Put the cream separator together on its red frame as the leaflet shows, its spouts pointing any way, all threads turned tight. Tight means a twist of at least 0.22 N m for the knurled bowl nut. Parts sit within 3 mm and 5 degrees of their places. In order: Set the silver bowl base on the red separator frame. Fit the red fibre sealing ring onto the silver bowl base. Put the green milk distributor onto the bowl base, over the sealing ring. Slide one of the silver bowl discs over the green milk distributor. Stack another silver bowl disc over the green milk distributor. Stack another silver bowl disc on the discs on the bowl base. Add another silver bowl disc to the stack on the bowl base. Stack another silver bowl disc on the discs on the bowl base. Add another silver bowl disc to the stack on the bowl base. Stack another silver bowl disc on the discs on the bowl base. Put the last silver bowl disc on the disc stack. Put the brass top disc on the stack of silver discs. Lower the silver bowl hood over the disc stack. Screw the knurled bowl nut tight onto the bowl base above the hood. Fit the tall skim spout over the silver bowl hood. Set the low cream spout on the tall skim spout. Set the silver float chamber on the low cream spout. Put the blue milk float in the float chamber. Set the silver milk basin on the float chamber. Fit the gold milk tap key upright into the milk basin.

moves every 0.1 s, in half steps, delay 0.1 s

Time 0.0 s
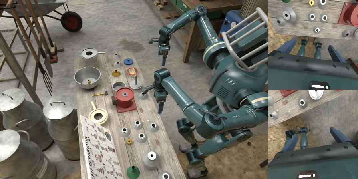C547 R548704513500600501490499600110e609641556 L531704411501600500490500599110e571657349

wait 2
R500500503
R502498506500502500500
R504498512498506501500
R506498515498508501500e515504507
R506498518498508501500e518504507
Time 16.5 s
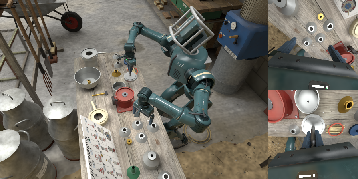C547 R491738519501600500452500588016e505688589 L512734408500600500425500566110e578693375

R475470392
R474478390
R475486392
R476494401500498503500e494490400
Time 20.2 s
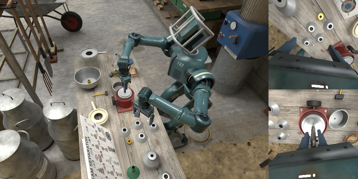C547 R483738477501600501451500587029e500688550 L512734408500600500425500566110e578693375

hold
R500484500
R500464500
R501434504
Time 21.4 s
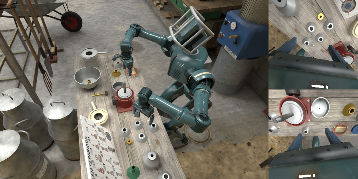C547 R489729510507600501460502592088e503686582 L512734408500600500425500566110e578693375

R519570600503532478500e528542591
R518572599501530477500e534544587
R518570599502530476500
R518568599503534478500
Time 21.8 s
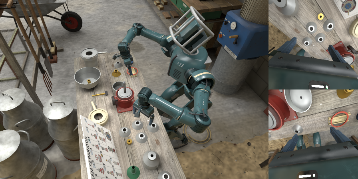C547 R492742529521598499480505598110e508692597 L512734408500600500425500566110e578693375

R517568597503536478500
R517568597502534476500
R516566595502532476500
R515560588503532478500
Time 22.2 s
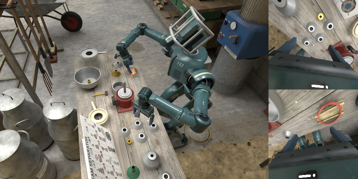C547 R496757550537593493507505600110e518701613 L512734408500600500425500566110e578693375

R513552578503530480500
R510538557504522485500
R507524537503514490500
R503510518
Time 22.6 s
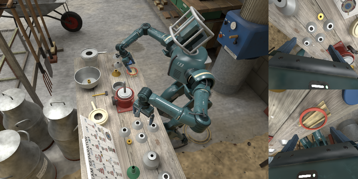C547 R498767565548587486527500596110e528706621 L512734408500600500425500566110e578693375

hold
R500500500500500500500
hold
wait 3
R497514500
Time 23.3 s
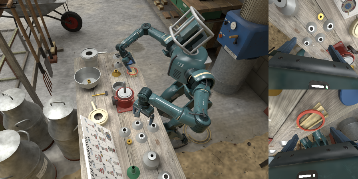C547 R499768566548587486528500596110e528706622 L512734408500600500425500566110e578693375

R496530498e490500493
R498540497
R499538498
R500532500
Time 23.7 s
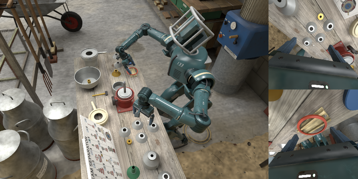C547 R498775565548586486528500596110e527707620 L512734408500600500425500566110e578693375

R498522501
R500510500
R500504500
hold
R500504500500500500489
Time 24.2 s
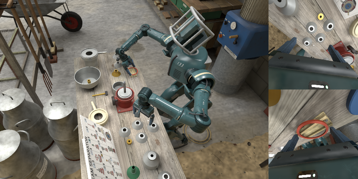C547 R498777565548587486528500596110e526708620 L512734408500600500425500566110e578693375

hold
hold
hold
hold
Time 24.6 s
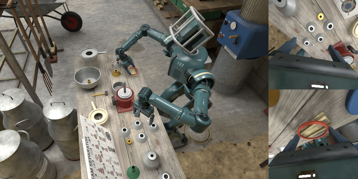C547 R498777566549586487528498596101e526708620 L512734408500600500425500566110e578693375

hold
R501482494
R500458490
R505436469
R507422442
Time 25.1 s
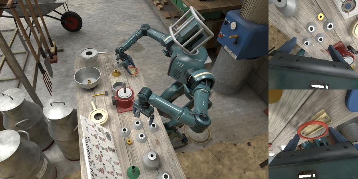C547 R498772564548587487528499596101e526706620 L512734408500600500425500566110e578693375

R509416421
R507416408
R499418401e452468451
R492420399
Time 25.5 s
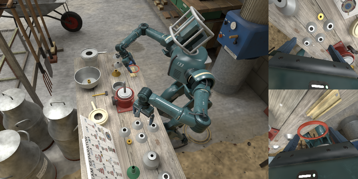C547 R500756549548587487528499596101e521703615 L512734408500600500425500566110e578693375

R484424397
R478426397
R477428398497500500500
R476428396e459460408
